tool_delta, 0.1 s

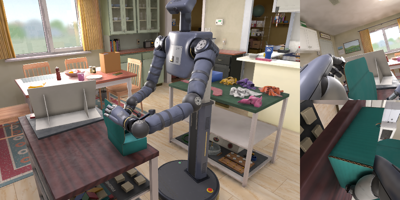R -221 620 1151, -74 60 -30, 41 6 -91, 4, tips 10 42 123, 20 61 124, 4 61 126, -13 62 122, -28 60 109. L -172 434 966, -35 54 76, 62 75 -24, 66, tips 15 -6 125, 22 -87 126, 4 -87 125, -12 -87 122, -28 -90 109. Base. Camera 1468, -1 34 94, 100 2 0

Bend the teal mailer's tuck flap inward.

R510499506501502499497t510532483i500489496m501488495r501496499l501499499 L499496509504490516499t500500500i500500500m500500500r499500500l500500501 B500500500
